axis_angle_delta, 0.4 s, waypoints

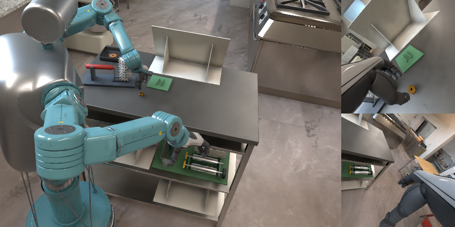R 386 -442 197, 0 0 -100, 100 0 0, 96, tips 15 -12 123, 21 106 124, 4 106 125. L 482 145 74, -1 0 -100, -66 -75 0, 47, tips 15 -16 124, 24 -78 125, 6 -78 125. Base. Camera 2 -919 904, 40 64 -66, 88 -46 9

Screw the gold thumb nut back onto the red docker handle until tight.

right position: 0.0 0.0 0.0
left position: 0.0 0.0 -0.3; rotation: -0.25 -0.97 0.00 0.7; gripper: 4.8; thumb: 0.0 0.0 0.0; index: 0.0 -0.1 0.0; middle: 0.0 0.0 0.0
base: 0.0 0.0 0.0
